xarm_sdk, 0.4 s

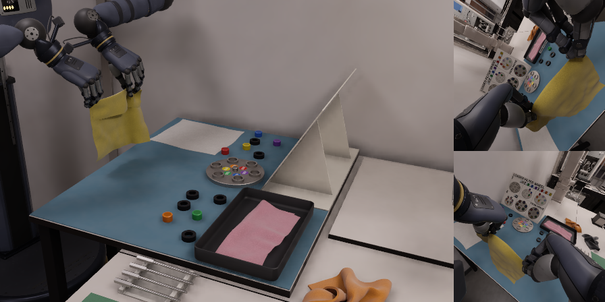R 490 -68 236, -14 33 -93, 92 38 -1, 0, tips 15 37 125, 20 46 124, 4 47 126, -13 47 122, -27 49 109. L 481 80 215, 1 31 -95, -100 4 0, 0, tips 15 -39 126, 22 -51 126, 4 -50 125, -13 -47 122, -28 -49 109. Base. Camera 1492 -939 670, -50 76 -41, 83 56 2
right.set_servo_cartesian([490.5, -68.3, 236.3, -179.6, -20.8, 112.3])
right.set_gripper_position(0)
right.move_thumb(14.6, 37.4, 124.8)
right.move_index(20.4, 46.3, 124.1)
right.move_middle(4.3, 47.5, 126.0)
right.move_ring(-12.6, 47.0, 121.6)
right.move_little(-27.1, 49.0, 109.2)
left.set_servo_cartesian([481.3, 80.0, 215.4, 179.8, 18.1, -92.3])
left.set_gripper_position(0)
left.move_thumb(15.4, -39.2, 125.6)
left.move_index(22.3, -51.3, 126.0)
left.move_middle(4.4, -49.6, 125.3)
left.move_ring(-12.8, -46.9, 121.8)
left.move_little(-27.6, -49.3, 109.5)
base.move(0.0, 0.0, 0.0)

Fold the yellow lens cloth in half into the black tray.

right.set_servo_cartesian([492.9, -62.9, 219.2, -180.1, -21.2, 111.7])
right.set_gripper_position(4)
right.move_thumb(15.7, 45.3, 122.4)
right.move_index(20.2, 44.2, 123.0)
right.move_middle(3.8, 44.8, 124.3)
right.move_ring(-12.6, 47.7, 121.6)
right.move_little(-27.4, 49.5, 109.3)
left.set_servo_cartesian([484.4, 85.4, 196.3, 180.2, 18.0, -91.6])
left.move_thumb(15.9, -53.7, 120.8)
left.move_index(20.6, -42.2, 122.8)
left.move_middle(4.6, -46.6, 123.8)
left.move_ring(-12.8, -47.5, 121.7)
left.move_little(-27.5, -49.3, 109.5)
base.move(-0.1, 0.0, 0.0)
